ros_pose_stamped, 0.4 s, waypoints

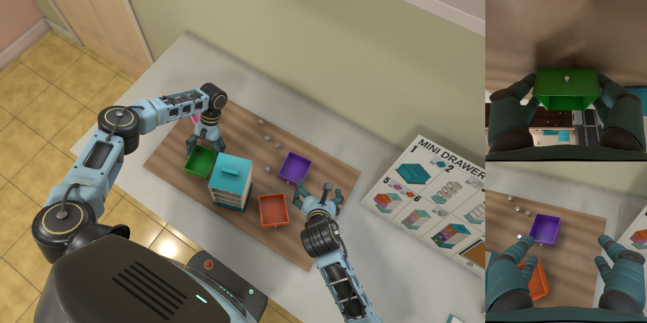R 470 -131 999, 68 18 -71, 26 -97 0, 92, tips 18 -54 131, 19 54 131, -19 54 131, -19 -55 131. L 444 254 878, -52 -8 -85, 15 -99 0, 80, tips 19 49 131, 19 -47 132, -19 -47 132, -19 49 132. Base. Camera 160 -69 1855, 31 19 -93, 50 -86 0
right_pose: {position: {x: 0.4702, y: -0.1308, z: 0.9991}, orientation: {x: -0.917, y: -0.120, z: -0.378, w: 0.049}}
right_gripper: {position: 0.0918}
right_thumb: {thumb_x: 0.0183, thumb_y: -0.0538, thumb_z: 0.1310}
right_index: {index_x: 0.0186, index_y: 0.0542, index_z: 0.1311}
right_middle: {middle_x: -0.0186, middle_y: 0.0544, middle_z: 0.1309}
right_ring: {ring_x: -0.0186, ring_y: -0.0546, ring_z: 0.1312}
left_pose: {position: {x: 0.4440, y: 0.2539, z: 0.8781}, orientation: {x: 0.959, y: 0.073, z: -0.273, w: 0.022}}
left_gripper: {position: 0.0801}
left_thumb: {thumb_x: 0.0188, thumb_y: 0.0489, thumb_z: 0.1313}
left_index: {index_x: 0.0186, index_y: -0.0475, index_z: 0.1316}
left_middle: {middle_x: -0.0186, middle_y: -0.0474, middle_z: 0.1315}
left_ring: {ring_x: -0.0186, ring_y: 0.0487, ring_z: 0.1316}
base: {forward: 0.0000, left: 0.0000, turn_left: 0.000}

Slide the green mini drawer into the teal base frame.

right_thumb: {thumb_x: 0.0184, thumb_y: -0.0540, thumb_z: 0.1310}
right_index: {index_x: 0.0186, index_y: 0.0545, index_z: 0.1310}
right_middle: {middle_x: -0.0186, middle_y: 0.0537, middle_z: 0.1312}
right_ring: {ring_x: -0.0186, ring_y: -0.0539, ring_z: 0.1307}
left_pose: {position: {x: 0.4445, y: 0.2534, z: 0.8937}, orientation: {x: 0.959, y: 0.073, z: -0.273, w: 0.022}}
left_gripper: {position: 0.0640}
left_thumb: {thumb_x: 0.0188, thumb_y: 0.0340, thumb_z: 0.1311}
left_index: {index_x: 0.0186, index_y: -0.0243, index_z: 0.1304}
left_middle: {middle_x: -0.0186, middle_y: -0.0232, middle_z: 0.1304}
left_ring: {ring_x: -0.0186, ring_y: 0.0249, ring_z: 0.1305}
base: {forward: 0.0000, left: -0.0001, turn_left: 0.000}
